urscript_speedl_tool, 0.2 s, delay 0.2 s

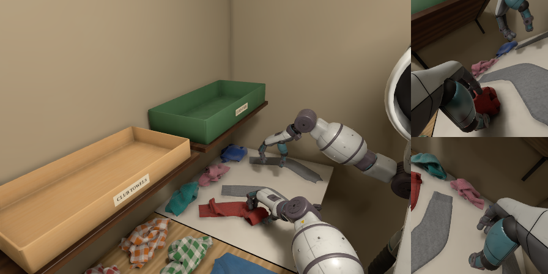R 284 631 1082, -3 100 1, -84 -3 54, 60, tips 21 18 153, 30 98 155, 5 98 154. L 178 703 819, -25 89 39, 47 46 -75, 49, tips 22 -23 153, 30 -92 155, 6 -93 154. Base. Camera 1518, -2 41 91, 100 5 0

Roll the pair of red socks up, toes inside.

speedl(in_tool([0.000, 0.000, 0.000, 0.00, 0.00, 0.00]), a=5) # right
rq_move(127) # right
set_thumb([0.000, 0.000, 0.000]) # right
set_index([0.000, 0.000, 0.000]) # right
set_middle([0.000, 0.000, 0.000]) # right
speedl(in_tool([0.000, -0.001, 0.010, 0.04, -0.01, 0.01]), a=5) # left
rq_move(172) # left
set_thumb([0.000, -0.006, 0.004]) # left
set_index([0.000, 0.007, 0.000]) # left
set_middle([0.000, 0.018, 0.000]) # left
set_base([0.000, 0.000, 0.00])
